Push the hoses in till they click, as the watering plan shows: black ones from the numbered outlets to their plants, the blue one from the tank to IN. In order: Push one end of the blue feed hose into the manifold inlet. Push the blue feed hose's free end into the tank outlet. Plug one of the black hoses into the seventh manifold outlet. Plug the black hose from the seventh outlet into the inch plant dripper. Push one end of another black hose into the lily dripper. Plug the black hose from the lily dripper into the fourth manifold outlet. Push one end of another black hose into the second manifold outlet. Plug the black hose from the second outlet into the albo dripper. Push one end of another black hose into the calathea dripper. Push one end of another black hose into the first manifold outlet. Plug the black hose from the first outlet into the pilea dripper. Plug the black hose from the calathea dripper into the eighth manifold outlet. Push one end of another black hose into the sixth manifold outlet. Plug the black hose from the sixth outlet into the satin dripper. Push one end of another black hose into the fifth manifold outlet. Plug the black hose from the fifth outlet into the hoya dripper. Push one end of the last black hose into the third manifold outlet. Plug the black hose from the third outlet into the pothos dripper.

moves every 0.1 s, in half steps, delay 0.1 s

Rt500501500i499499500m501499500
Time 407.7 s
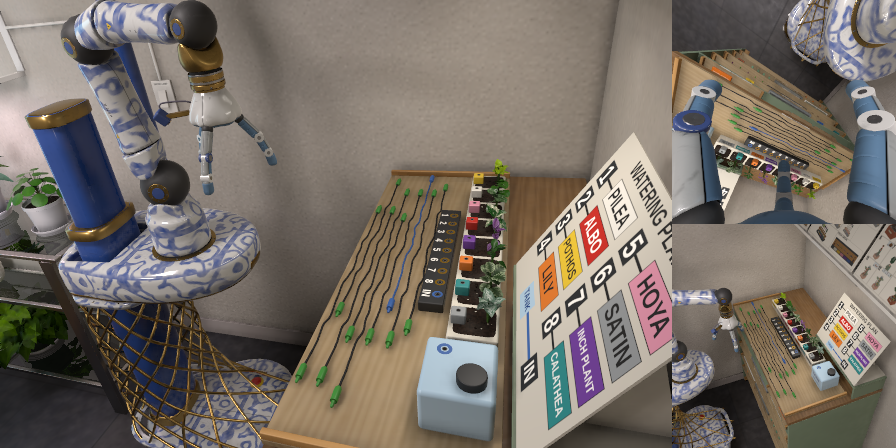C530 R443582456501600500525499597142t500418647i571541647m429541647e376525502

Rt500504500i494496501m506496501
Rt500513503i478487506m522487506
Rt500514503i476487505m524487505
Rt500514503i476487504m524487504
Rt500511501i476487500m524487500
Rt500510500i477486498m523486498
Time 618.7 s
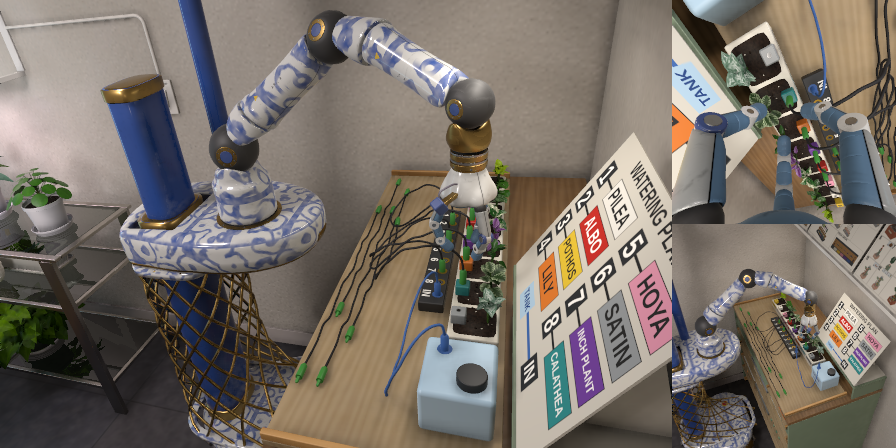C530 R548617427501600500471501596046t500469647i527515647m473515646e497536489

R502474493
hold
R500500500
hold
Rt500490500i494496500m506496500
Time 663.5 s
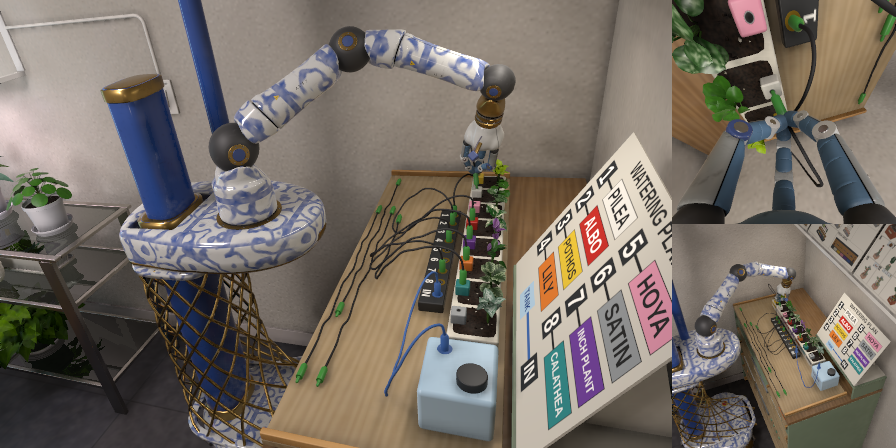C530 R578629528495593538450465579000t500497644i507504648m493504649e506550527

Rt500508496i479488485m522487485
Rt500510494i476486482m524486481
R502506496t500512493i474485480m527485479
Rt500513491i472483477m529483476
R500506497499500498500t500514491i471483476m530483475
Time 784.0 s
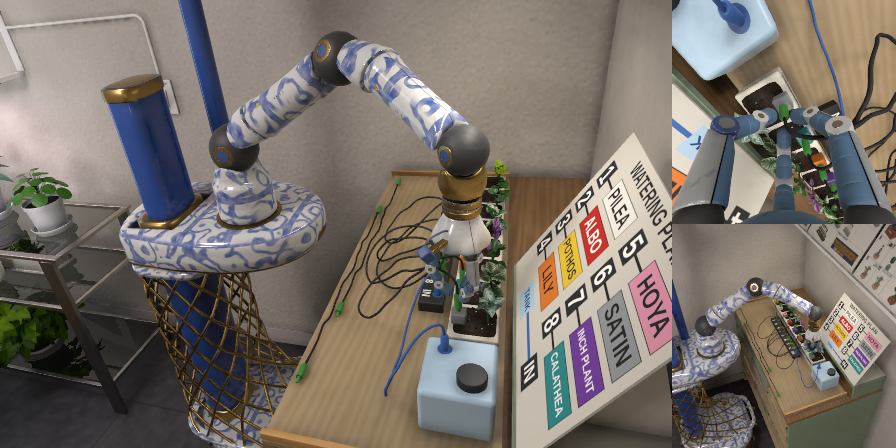C530 R541631412500600500479500598019t500482646i515509646m485509647e500544478

hold
R500474500t500495500i504503500m496503500
R502446496t500490500i509505500m491505500
R504428483t500487500i512507500m488507500
R507422471
R507426474
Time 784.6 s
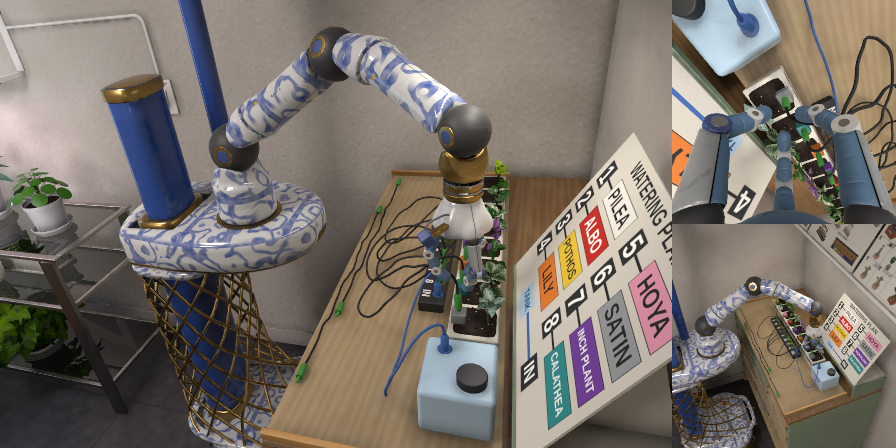C530 R542621410500600500479500598035t500473646i522513646m478513647e498542477

R503436482
R501462492
hold
hold
R500500500
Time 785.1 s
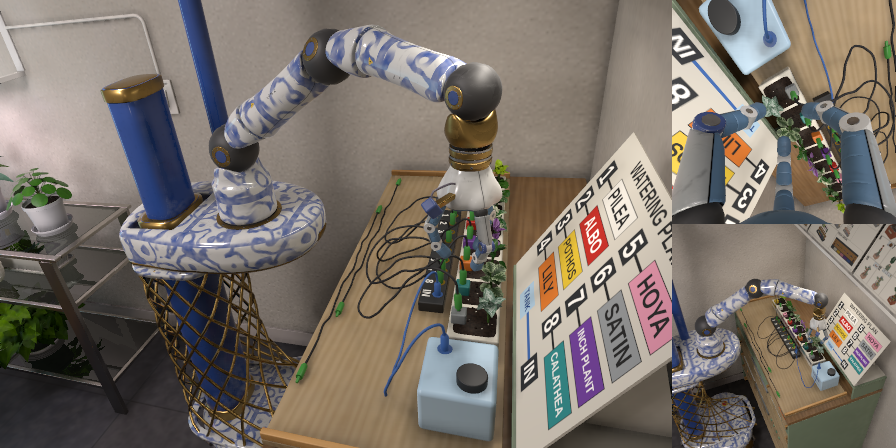C530 R542608406500600500478500598047t500468646i527516646m473516647e496542473

hold
Rt500487500i494497501m506497501
hold
Ri494497501m506497501
Ri493496500m507496500
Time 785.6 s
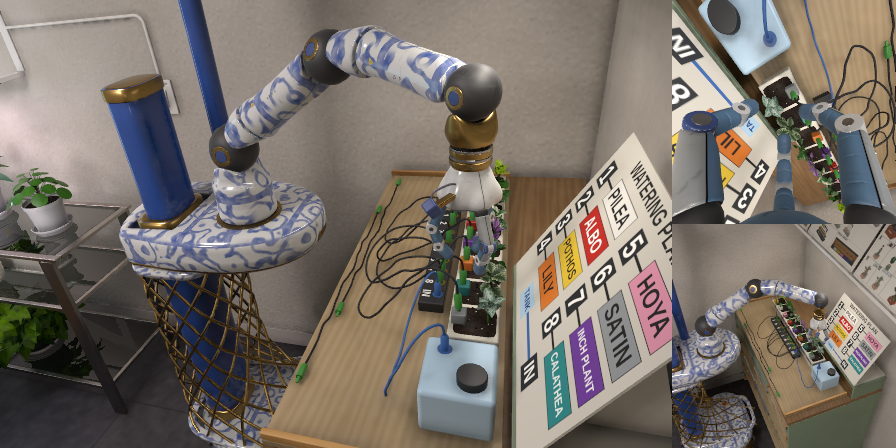C530 R542608406500600500478500598048t500457646i523514647m477514648e496542473

Ri493495500m508495499
Ri492495499m508495499
hold
hold
hold
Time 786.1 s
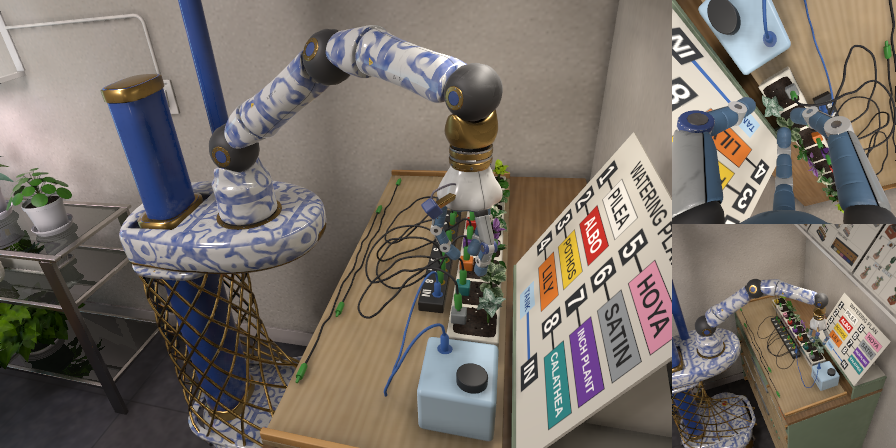C530 R542608406500600500478500598035t500456646i514508647m486508647e496542473

hold
R498520507t500505500i505503500m494503500e506500513
R494542515t500511500e508498522
R494554521t500512500i505503500e508496525
R493556519t500512500e507498520
R493560516t500512500e508502516
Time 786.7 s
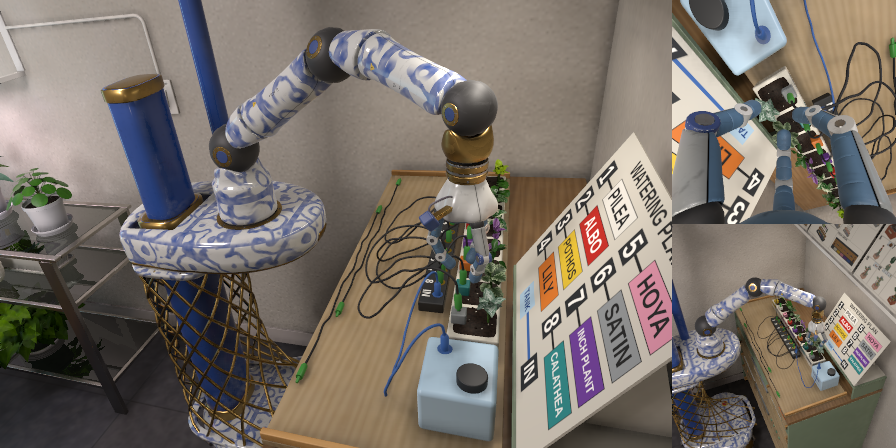C530 R542615409500600500479500598035t500464646i518510647m482510647e497542476

R495558512t500503500i499500499m501500499
R498550507t500504498i492496496m508496496
R500536503t500502500i501500500m500501500
R500518500499500498500t500504501i502501501m498501501
Rt500502501m496502502
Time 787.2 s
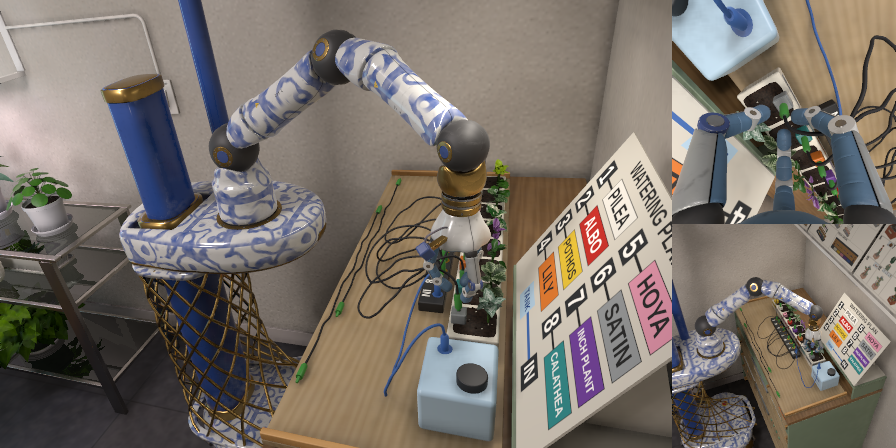C530 R541629411500600501479499598024t500474645i515509645m485509645e500544478

Rt500501500i499499500m501499500
Rt500502500i501500500m499500500
R500500500t500503500i498499500m502499500
R500502500t500504500i497498500m504498500
Rt500505500
R500502500t500505500i496498500m504497500
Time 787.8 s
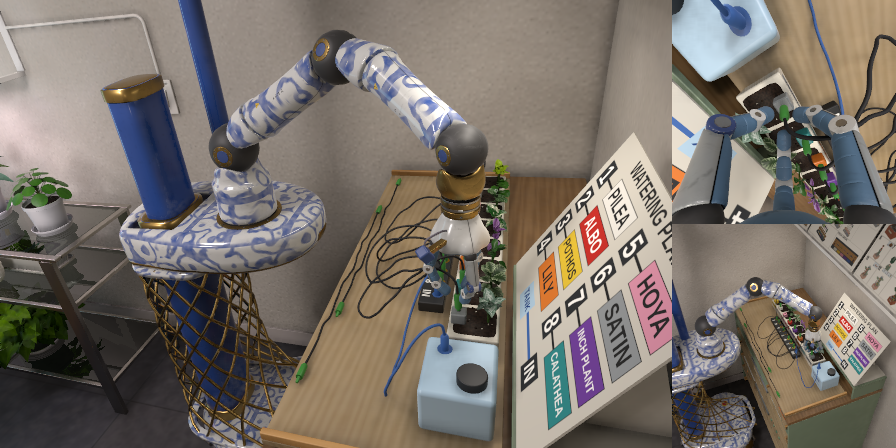C530 R541630411500600500479500598024t500479646i517510646m483510647e500544478

Rt500505500i496498500m504497500
Rt500505500m504498500
Rt500505500i496498500m504498500
Rt500505500i496498500m505498500
R500506500t500505500i496498500m504497500
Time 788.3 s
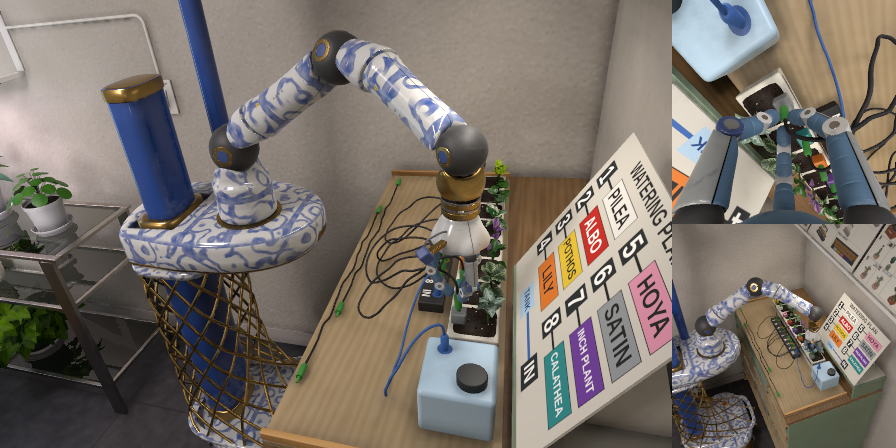C530 R541631411500600500479500598011t500486647i512507646m489506647e500544478

R502512499t500505500i496498500m505497500
R502514499t500501500i499500500m501499500
R500516500t500506497i492495496m508495495
R500518500t500507497m509495495
R502518499
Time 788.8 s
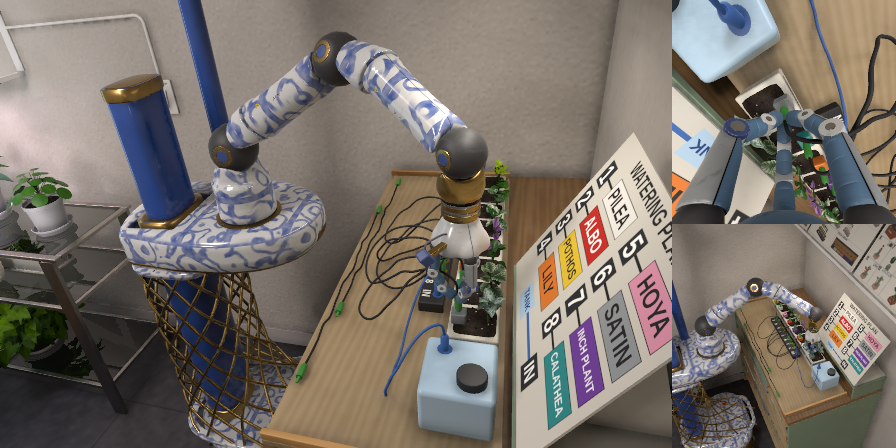C530 R541632411500600500479500598004t500490647i510506647m492505647e500544477

R503518500i492495496
R504518499
R504518502
R500514503
hold
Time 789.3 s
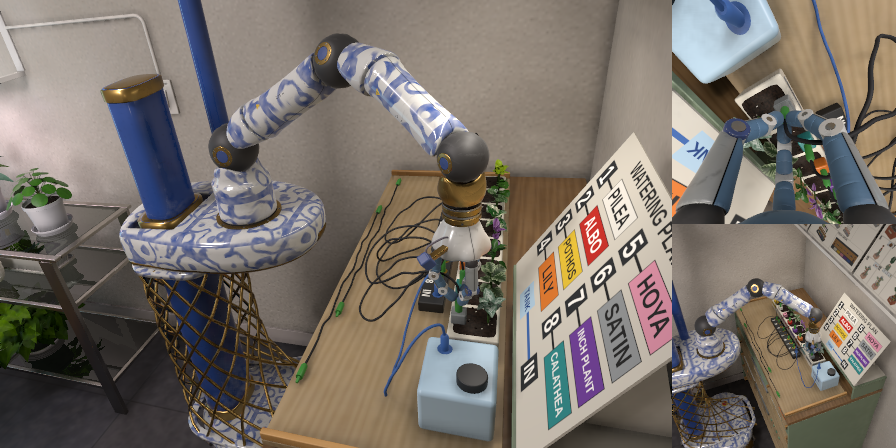C530 R542633411500600500479500598003t500491647i509506646m492505647e500545477

R496510501
R494510499
R496510498
R497510497
R499510496
